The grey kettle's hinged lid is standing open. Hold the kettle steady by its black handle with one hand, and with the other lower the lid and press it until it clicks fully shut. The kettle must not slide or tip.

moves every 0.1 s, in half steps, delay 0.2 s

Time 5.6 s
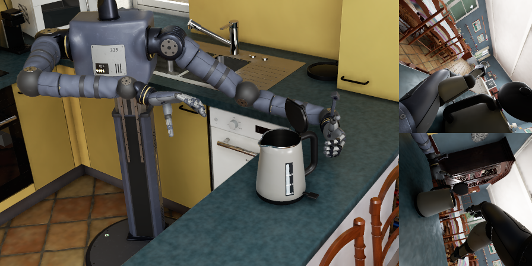C528 R478696634546565440587454517096t515488623i521606624m504606625r487607622l472604602e355668664 L581722642432488428428491569000t595437579i521428626m504428625r487428621l473426609e523721729

L463492452500474500500
L468492456500484500500
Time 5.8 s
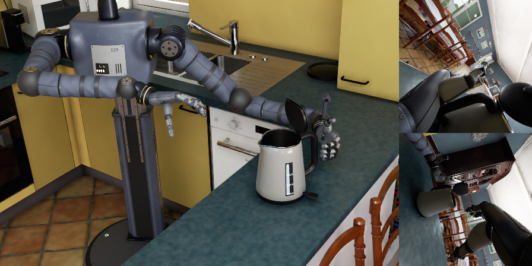C528 R478695634546565440587454517096t515488623i521606624m504606625r487607622l472604602e355668664 L577721636441488420421490560000t595437579i521428626m504428625r487428621l473426609e517728732

L476494466498492501500
L483496477
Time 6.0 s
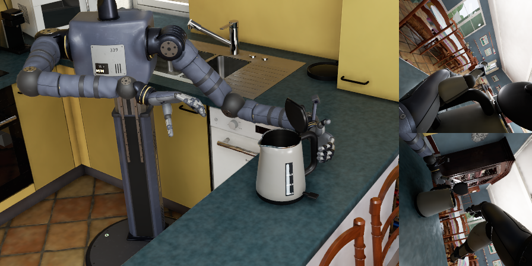C528 R477695634546565440587454517096t515488623i521606624m504606625r487607622l472604602e355668664 L573720631448488416416490553000t595437579i521429626m504428625r487428621l473426609e513731732

L493498488500500500500
hold
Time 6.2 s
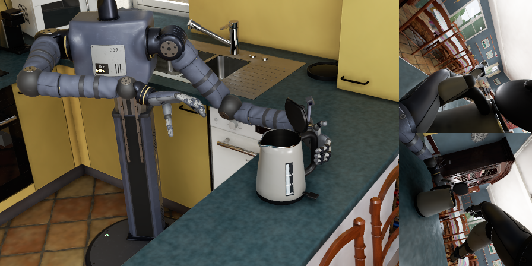C528 R478695634546565440587454517096t515488623i521606624m504606625r487607622l472604602e355668664 L571719628450487414415490551000t595437579i521429626m504428625r487428621l473426609e512732731

hold
hold
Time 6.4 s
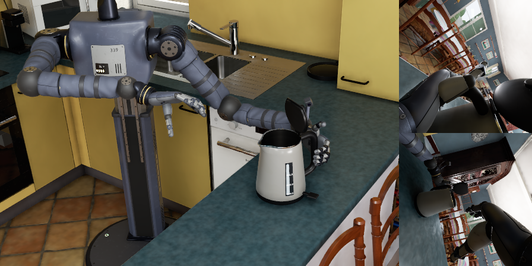C528 R478695634546565440587454517096t515488623i521606624m504606625r487607622l472604602e355668664 L570719627450488414415490551000t595437579i521429626m504428625r487428621l473426609e512732731

hold
hold
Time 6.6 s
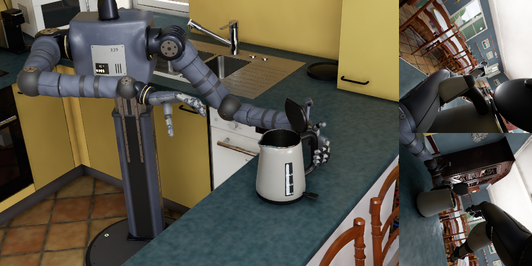C528 R478695634546565440587454517096t515488623i521606624m504606625r487607622l472604602e355668664 L570719627450488414415490552000t595437579i521429626m504428625r487428621l473426609e512732731

Li501506501m500506501r499506501l504509499
Li501513497m500512496r499512496l504510499
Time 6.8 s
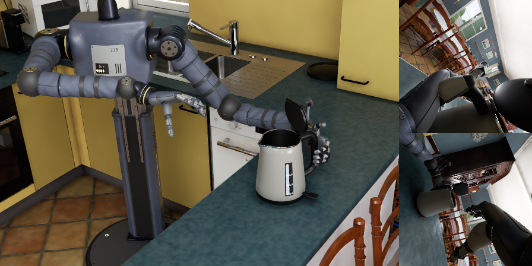C528 R478695634546565440587454517096t515488623i521606624m504606625r487607622l472604602e355668664 L570719627450488415415490552000t595437579i521429626m504428625r487428621l473426609e512731731

Li501513497m501512495r500512496l504510499
Li500513496m501512495r501512496l505509498
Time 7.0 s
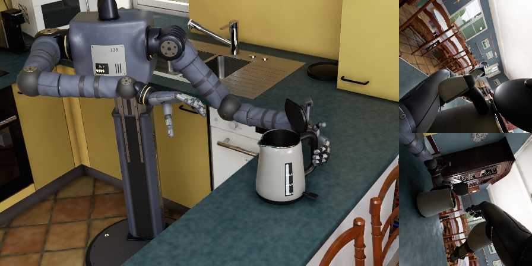C528 R478695634546565440587454517096t515488623i521606624m504606625r487607622l472604602e355668664 L570719627450488415415490552000t595437579i522435626m504434625r487435621l473433609e512731731

Li499512495m501511494r502511495l505509498
Li499512495m500511494r502511494l505509497
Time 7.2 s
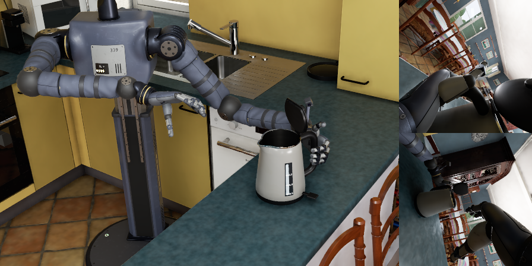C528 R477695634546565440587454517096t515488623i521606624m504606625r487607622l472604602e355668664 L570719627450488415415490552000t595437579i522443623m504442621r487442618l474438609e512731731

Li499511494m500510493r501510494l506509497
Li499511493m500510492r501510493l506509496
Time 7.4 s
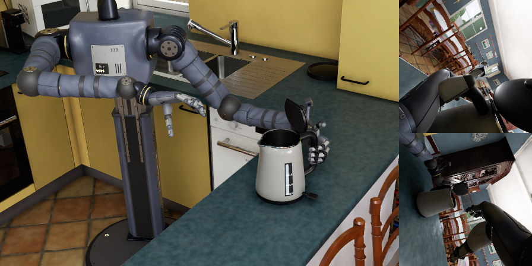C528 R477695634546565440587454517096t515488623i521606624m504606625r487607622l472604602e355668664 L570719627450488415415490552000t595437579i521452619m505450617r489450614l474444607e512732731

Li498510493m501509492r501509493l506508496
Li499507494m500509492r501509492l506508495
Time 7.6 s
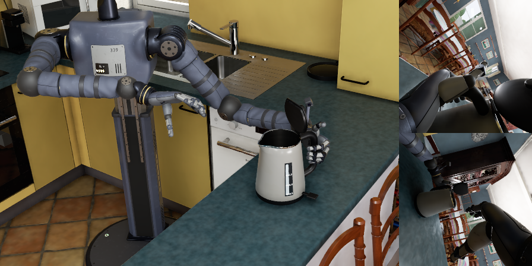C528 R477695634546565440587454517096t515488623i521606624m504606625r487607622l472604602e355668664 L570719627450488415415490552000t595437579i520459615m505456612r489456610l474449606e512732731

Li499504495m500508491r501508492l507508495
Li500502496m500507491r501508492l507508495
